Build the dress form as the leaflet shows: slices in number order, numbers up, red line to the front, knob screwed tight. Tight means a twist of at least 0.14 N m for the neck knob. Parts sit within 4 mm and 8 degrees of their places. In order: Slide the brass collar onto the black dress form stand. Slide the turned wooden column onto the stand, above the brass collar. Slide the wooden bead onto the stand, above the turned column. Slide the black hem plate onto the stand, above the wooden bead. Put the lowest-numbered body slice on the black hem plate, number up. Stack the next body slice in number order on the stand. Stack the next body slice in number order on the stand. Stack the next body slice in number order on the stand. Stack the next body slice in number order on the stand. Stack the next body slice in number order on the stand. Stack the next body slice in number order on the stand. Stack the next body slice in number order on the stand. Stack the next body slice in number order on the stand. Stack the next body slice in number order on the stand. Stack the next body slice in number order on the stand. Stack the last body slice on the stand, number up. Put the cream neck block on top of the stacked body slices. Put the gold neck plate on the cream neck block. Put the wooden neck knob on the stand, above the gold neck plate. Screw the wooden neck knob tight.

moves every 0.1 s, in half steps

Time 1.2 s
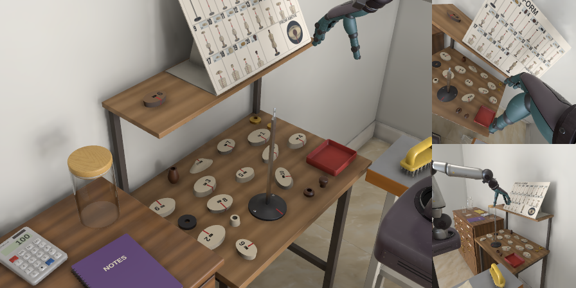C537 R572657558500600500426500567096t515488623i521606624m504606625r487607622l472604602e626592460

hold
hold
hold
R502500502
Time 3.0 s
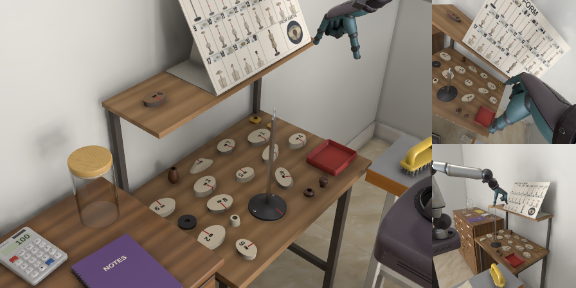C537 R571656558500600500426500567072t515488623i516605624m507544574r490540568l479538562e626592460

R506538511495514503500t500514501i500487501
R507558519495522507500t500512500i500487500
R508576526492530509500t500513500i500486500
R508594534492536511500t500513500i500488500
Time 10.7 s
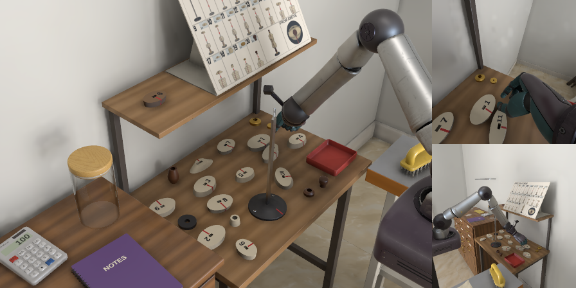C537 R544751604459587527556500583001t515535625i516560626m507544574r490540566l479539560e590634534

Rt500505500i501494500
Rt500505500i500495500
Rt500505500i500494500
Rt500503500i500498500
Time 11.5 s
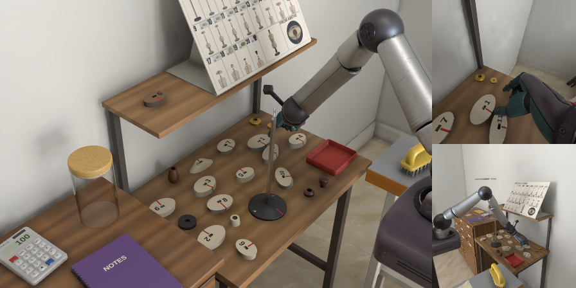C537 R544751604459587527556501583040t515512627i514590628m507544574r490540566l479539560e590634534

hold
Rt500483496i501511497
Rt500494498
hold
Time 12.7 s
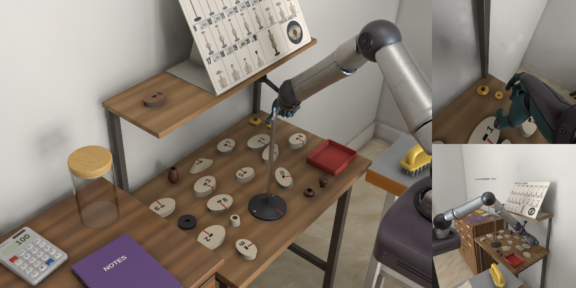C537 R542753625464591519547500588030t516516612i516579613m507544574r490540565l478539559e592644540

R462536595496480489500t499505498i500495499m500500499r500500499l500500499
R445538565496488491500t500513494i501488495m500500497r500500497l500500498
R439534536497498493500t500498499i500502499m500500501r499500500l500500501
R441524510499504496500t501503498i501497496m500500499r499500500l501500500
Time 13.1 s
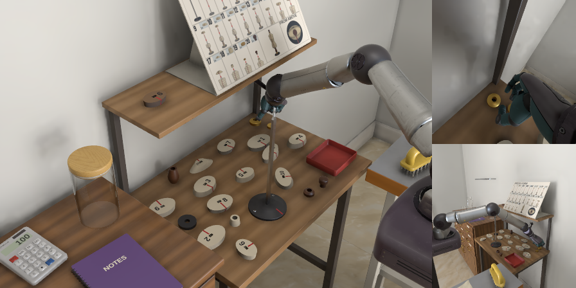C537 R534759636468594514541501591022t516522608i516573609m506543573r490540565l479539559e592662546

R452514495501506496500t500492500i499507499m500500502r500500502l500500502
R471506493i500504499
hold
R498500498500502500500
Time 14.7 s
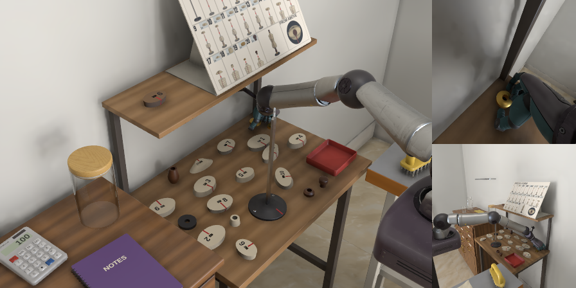C537 R530770640469594515544500590030t516516607i516578608m506544574r490540566l478539560e586680546

hold
Rt500503499i500495500
Rt500504499
Rt501506499i501495500
Ri501495500
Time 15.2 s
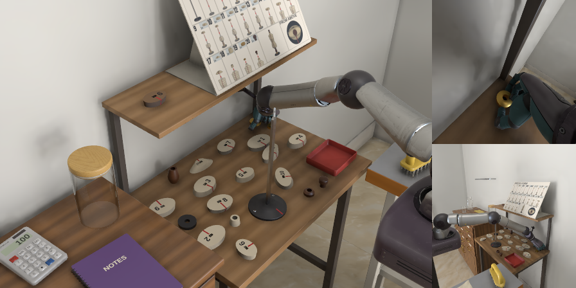C537 R530770640469594515544500590024t516520606i516573608m506544574r490540566l478539560e586680546

Ri501495500
Rt500499500i500499499
Rt500501500i500497499m500500499r500500499l501500498
Rt500504499i501495498m500500497r500500497
R501496496t500505499l501500497
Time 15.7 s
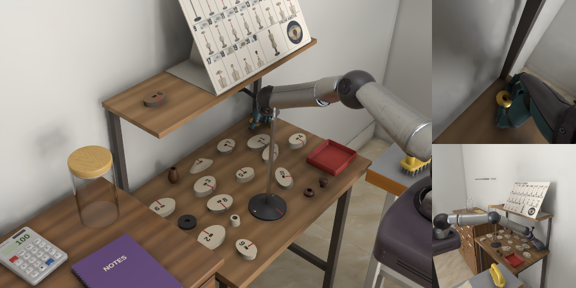C537 R530771639469594515544500590022t517521606i517571607m506544573r490540565l479539559e586680546

R505482493t500506499i501493498m500500497r500500497
R508464487500498500500t500506499m500500497r500500497l501500497
R518448471502494500500m500500497
R528442448500492500500m500500497r500500497l501501498
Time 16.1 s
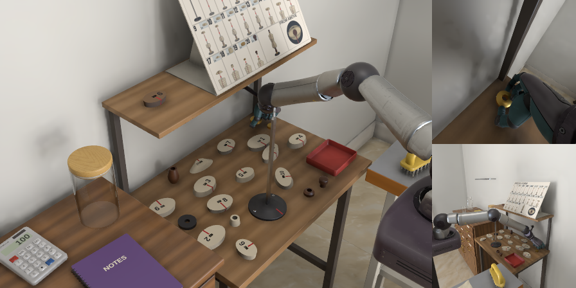C537 R531767638469594515543500590021t516521607i517571607m506544569r490540561l479539556e588672546

R541444422500488500500m500500497r500500497l500500498
R546448403500486500500
R551454389500486500500m500500497r500501497l500500498
R551456385498486500500
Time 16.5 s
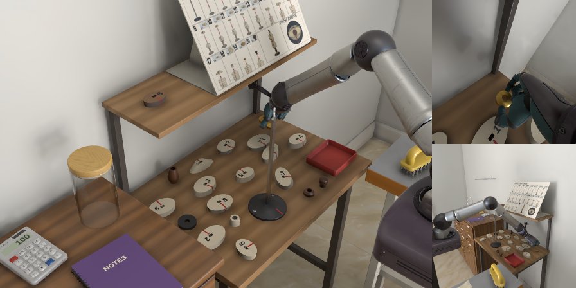C537 R538757622468594513535499594021t516521607i517571608m506544566r490540558l479539553e592649542

R549454385498486500500
R545448386498486500500m500501498r499501499l500501499
R539440387498488500500
R532432392498490500500
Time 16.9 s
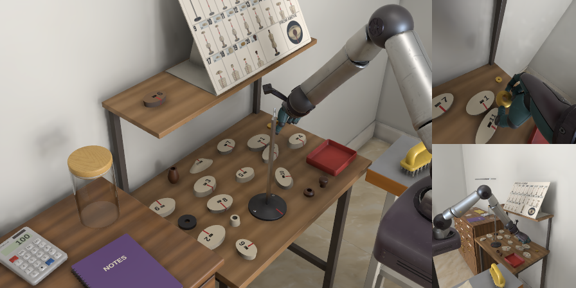C537 R546748602467594510528500596021t516521607i517571608m506545563r490541557l479541552e596630533

R525424397498490500500r500502499l500501499
R518418400500492500500
R513412405500492500500
R507406408500494500500
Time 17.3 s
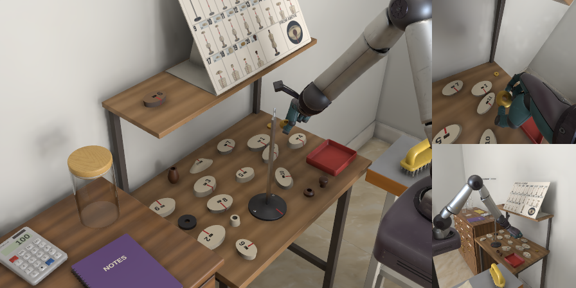C537 R549734584466594508523500597022t516521607i517571608m506545563r490543556l478541551e601614521

R502402413498494500500
R499400416498494500500
R497398418500494500500
R492396419500494500500
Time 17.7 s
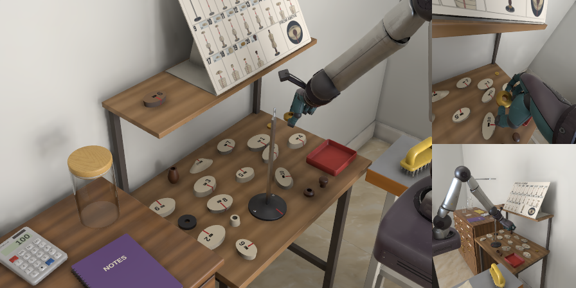C537 R549717569466594507520500598022t516521607i517571608m506545563r490543556l478542551e606601502

R488396419500494500500
R486396418498492500500
R484398418498490500500
R480400417498488500500
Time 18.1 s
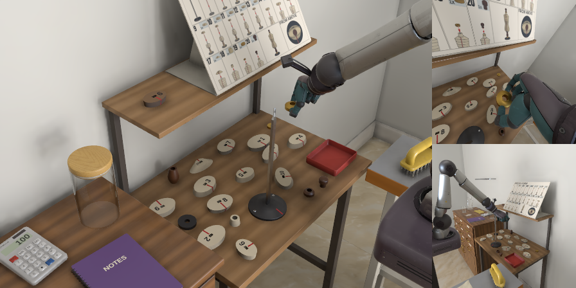C537 R547699555466594506517500599022t516521607i517571608m506545563r490543556l478542551e615594483

R473406414500486500500
R463414412500486500500
R454434418498484500500
R446456429498484500500
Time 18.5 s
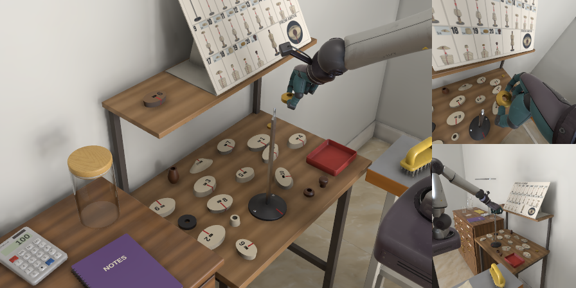C537 R541684541466594504509499600022t516521607i517571608m506545563r490543556l478542551e621592467

R448480448498486500500
R457496466500490500500
R475502483500494500500
hold
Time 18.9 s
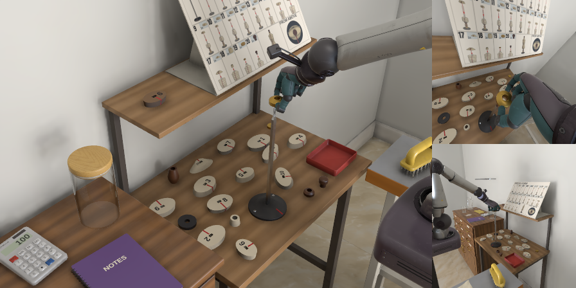C537 R533683533466594501502500600022t516521607i517571608m506545563r490543556l478542551e621592468

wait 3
R502498500
R502498502
R504500503
R504500503
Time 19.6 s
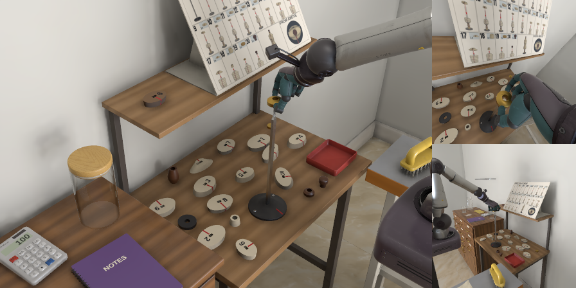C537 R532683533466594501502500600022t516521607i517571608m506545563r490543556l478542551e621592469

hold
hold
R502504500
R502510500498500502500
R502518500
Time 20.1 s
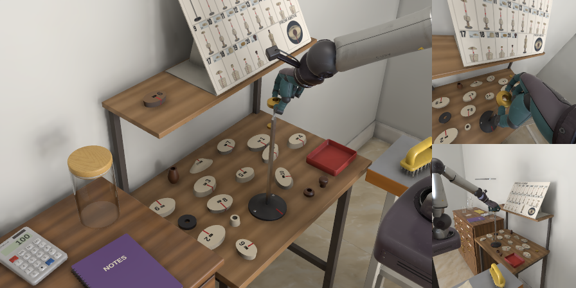C537 R532684534465594500502500600022t516521607i517571608m506545563r490543556l478542551e620592469

R502522500
R502528498
R502532498
R504538501
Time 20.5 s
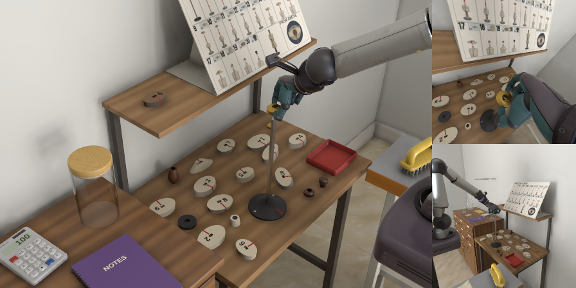C537 R532689533465594500502501600022t516521607i517571608m506545563r490543556l478542551e619592472

R504542501
R502554500
R502568498
R502586500
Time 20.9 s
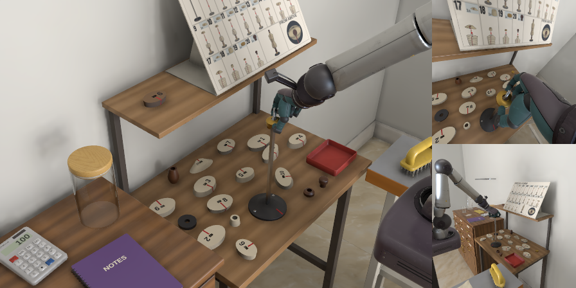C537 R532700534465594500502501600022t516521607i517571608m506545563r490543556l478542551e615593479

R502602500
R502616500
R502624498e419548599
R502628498t501507498i501494499
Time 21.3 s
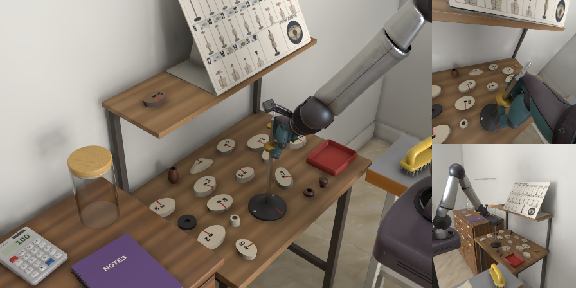C537 R532721534466594500502501600022t516521607i517571608m506545563r490543556l478542551e603599493

R502630498
R502632498
R502632500
R502632500
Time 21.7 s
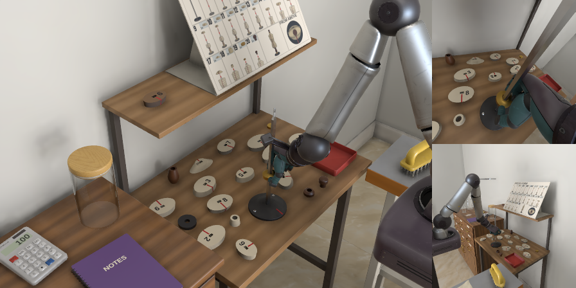C537 R532741534466594500502501600021t517522607i517571608m506545563r490543556l478542551e588613512

R502626500e432618583
R502608498e447606566
R502584498e461586546
R502556498e475558528
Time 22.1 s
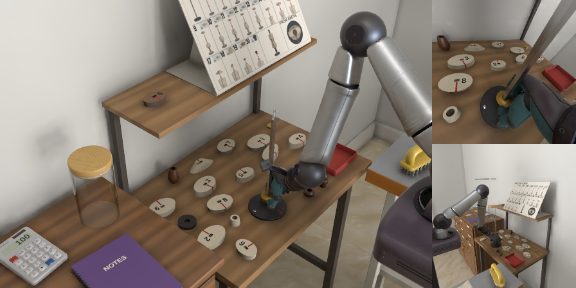C537 R532762534465594500502501600021t517522607i517571608m506545563r490543556l478542551e578632525

R502534500
R502518500
R502506500
hold
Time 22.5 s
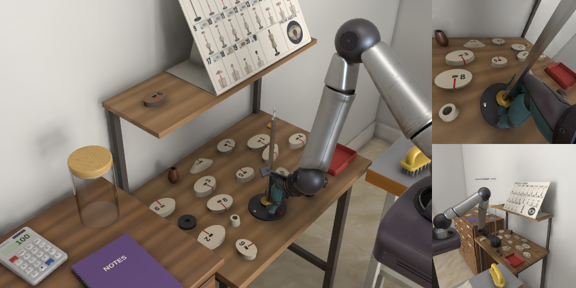C537 R532766534465594500502501600021t517522607i517571608m506545563r490543556l478542551e576637527

hold
Rt500503499i500496499
R504500499t499500500i500499500
Rt500498500i500502500
R506500499t499496500i500504500
R504490501t499494501i499507500m500499503r500499502l500499501
R504480501t499495501i499507500m500499507r500496503l501497503
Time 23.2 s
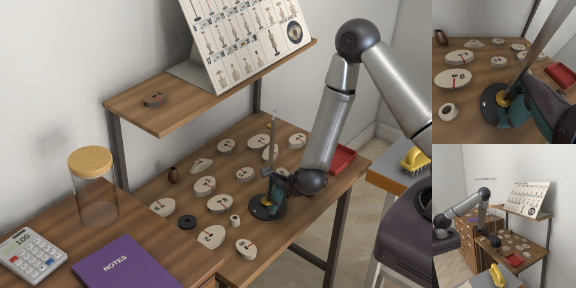C537 R533766534465594500502501600027t516518607i517575608m506544563r490543556l478541551e576637527

R502472500t500498500i499504499m500499509r500499505l501498505
R504470499r500499504
R504478499i500499499m500500505r500501505
Ri500499500r500499505l500501503
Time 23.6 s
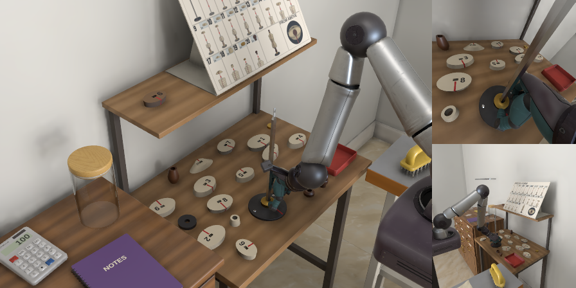C537 R533762534465594500502501600031t516515607i516579607m506543572r490541562l479539556e578632525

hold
Rr500500502l500500502
Rr500500501l500500501
Rl500500501
Rt500499504i499503506
Rt503492512i498511514
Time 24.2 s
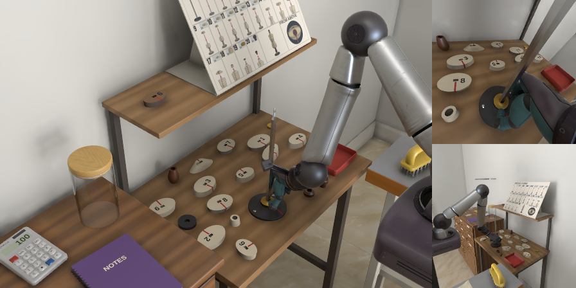C537 R533761534465594500502501600031t516515608i516579609m506543574r490540566l478540559e578632525

Rt499482516i499521516
Rt497476511i500522509l501499501
Rt499482505
Rt501489500i501506500
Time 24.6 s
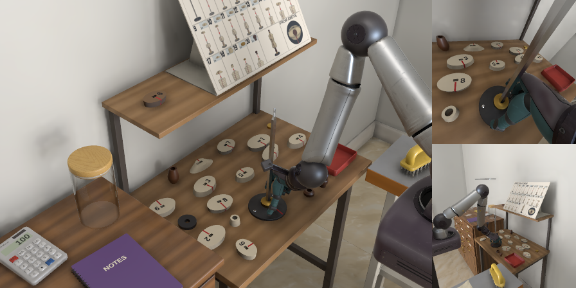C537 R533761534465594500502501600067t515492624i514604624m506543574r490540566l479539560e578632525

Rt501496499
Rt499498499
R504498499t499509501i500495502
R518494491500496500500t499517501i500488501
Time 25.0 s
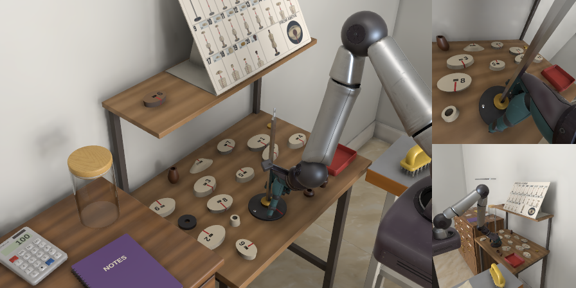C537 R533761534465594500502501600069t515490623i515603624m506543574r490540566l479539560e578632525

R533488484500492500500t500517501i500488501
R554484471500484500500t500513500i500489500
R566480461500476500500t500514500i500489500
R570480452500468500500t500509500i500489500
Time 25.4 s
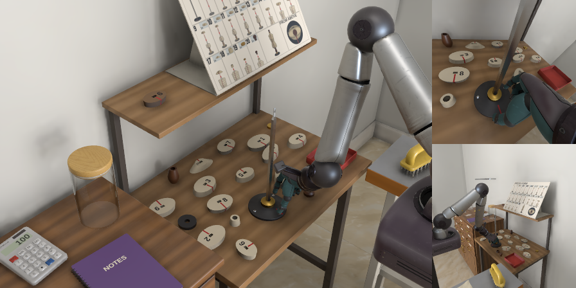C537 R539759530465594498495501600044t515507624i515590626m506543574r490540566l479539560e582629525

R563478446500462502500t500507500i500489500
R546478445500458502500t500505500i500498500
R528478448500456502500t501516498i501488499m500500498r500500498l500500498
R503476450500454502500t500502500i500495499m500500501r499500500l500500499
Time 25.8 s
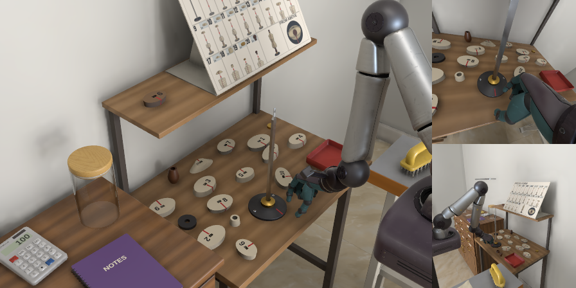C537 R550755519467594489469500595026t515520624i515578626m506543573r490540566l479539559e589625527

R483470450500456502500t501512498i502482497m500500498r500500498l500501498e529470487
R454462451500456500500t499492501i499504500m500500501r500500501l500500501
R429456455500458500500
R406452461500462502500
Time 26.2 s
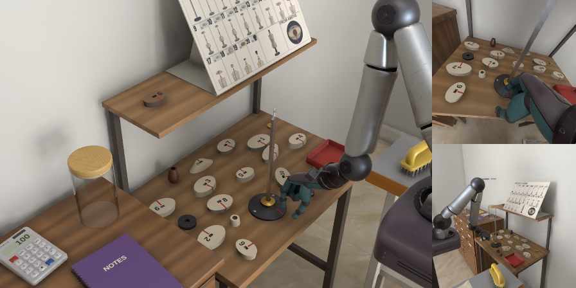C537 R543749511471594480445500583023t515521624i515573625m506543573r490540565l479539559e592619522

R392452468498468502500m500500501
R384456481498476502500
R379460492500484502500
R379466505
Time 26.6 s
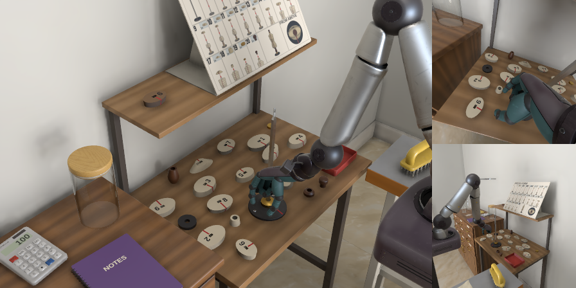C537 R525743507474593475433501574028t515517624i515576625m506543574r490540566l479539559e589613513

R379474517500500502500
R381484531500510502500
R384492544500518500500
R390500557500524500500
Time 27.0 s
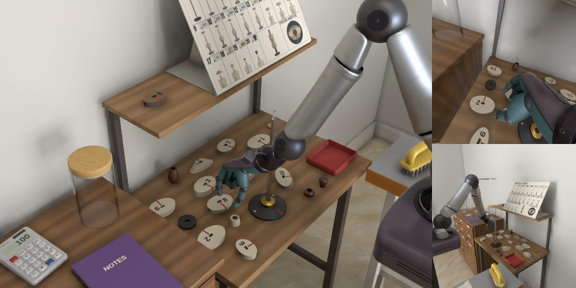C537 R504739511473593475434500575028t515517624i515576625m506543574r490540566l479539559e578615505

R398508567500526502500
R406516579500528502500
R415520586502528502500
R424524594502526500500
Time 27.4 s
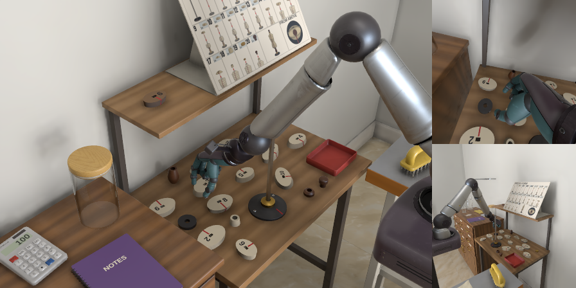C537 R484742526469593480448501585028t515517624i515576625m506543574r490540566l479539559e564622497

R431526599502522500500
R438528605502518502500
R446528608502516502500
R457528602
